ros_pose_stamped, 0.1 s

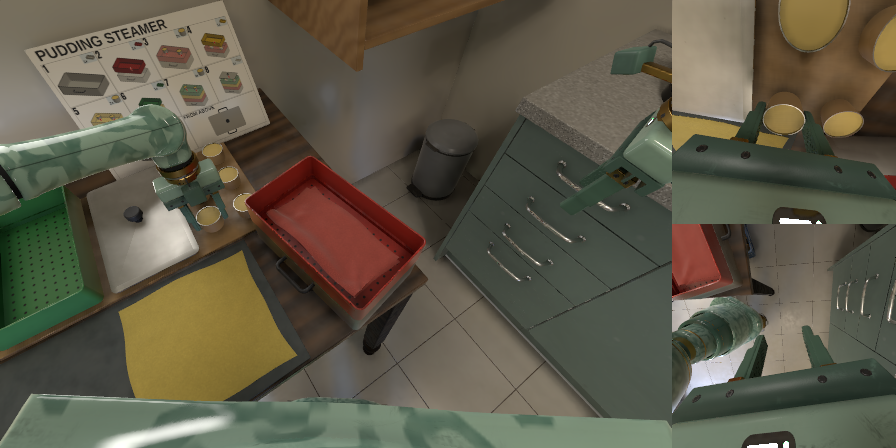R 404 -316 1040, 11 13 -99, 70 -71 -1, 50. L 494 287 815, -15 -10 -98, 56 -83 -1, 49. Base. Head 2 57. Camera 140 3 1351, 55 2 -84, 4 -100 0
right_pose: {position: {x: 0.4045, y: -0.3159, z: 1.0397}, orientation: {x: -0.922, y: -0.379, z: -0.077, w: 0.037}}
right_gripper: {position: 0.0497}
left_pose: {position: {x: 0.4942, y: 0.2867, z: 0.8148}, orientation: {x: 0.952, y: 0.293, z: -0.086, w: 0.024}}
left_gripper: {position: 0.0494}
base: {forward: 0.0000, left: 0.0000, turn_left: 0.000}
head: {pan: 0.036, tilt: 0.993}

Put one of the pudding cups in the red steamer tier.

right_pose: {position: {x: 0.4042, y: -0.3161, z: 1.0398}, orientation: {x: -0.922, y: -0.379, z: -0.077, w: 0.036}}
left_pose: {position: {x: 0.4940, y: 0.2867, z: 0.8491}, orientation: {x: 0.952, y: 0.293, z: -0.086, w: 0.024}}
left_gripper: {position: 0.0407}
base: {forward: 0.0000, left: 0.0001, turn_left: 0.000}
